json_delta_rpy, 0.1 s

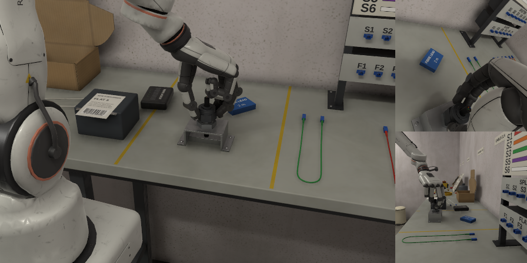R 548 -94 945, 0 0 -100, 69 -73 0, 34, tips 21 39 176, 33 94 177, 9 94 177, -14 58 84, -30 58 76. Camera -302 -379 1418, 81 29 -51, 34 -94 0

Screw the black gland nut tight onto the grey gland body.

{"arm": {"position": {"x": 0.3, "y": 0.6, "z": 0.0}, "rotation": {"roll": 0.1, "pitch": -0.2, "yaw": -10.3}, "grip": 0.14, "thumb": {"thumb_x": 0.5, "thumb_y": 1.2, "thumb_z": -0.1}, "ring": {"ring_x": 0.1, "ring_y": 0.6, "ring_z": -2.3}, "little": {"little_x": -0.5, "little_y": 0.8, "little_z": -1.9}}}
